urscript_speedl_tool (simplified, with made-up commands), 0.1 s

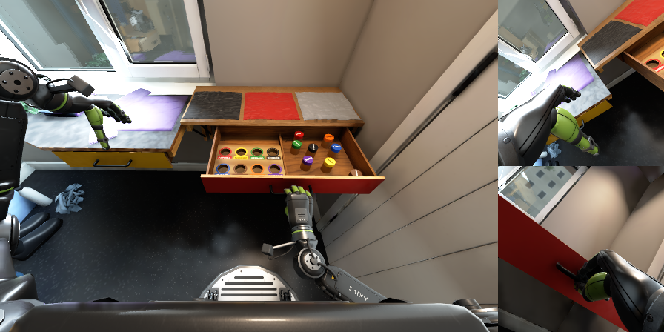R 135 505 299, 0 57 82, -1 -82 57, 0, tips 15 40 123, 21 51 125, 4 49 124, -12 52 122, -27 53 109. L -381 304 382, 0 100 0, 0 0 -100, 96, tips 15 12 123, 21 -106 124, 4 -106 125, -13 -107 122, -28 -104 102. Base. Head 0 50. Camera 543, 0 77 64, 100 0 0

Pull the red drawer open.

right: speedl(in_tool([-0.005, -0.018, -0.019, -0.03, -0.02, 0.02]), a=5)
right: rq_move(255)
right: set_thumb([0.000, 0.000, 0.000])
right: set_index([0.000, 0.000, 0.000])
right: set_middle([0.000, 0.000, 0.000])
right: set_ring([0.000, 0.000, 0.000])
right: set_little([0.000, 0.000, 0.000])
left: speedl(in_tool([0.000, 0.000, 0.000, 0.00, 0.00, 0.00]), a=5)
left: rq_move(0)
left: set_thumb([0.000, 0.000, 0.000])
left: set_index([0.000, 0.000, 0.000])
left: set_middle([0.000, 0.000, 0.000])
left: set_ring([0.000, 0.000, 0.000])
left: set_little([0.000, 0.000, 0.000])
set_base([0.000, 0.000, 0.00])
set_head([0.00, 0.00])
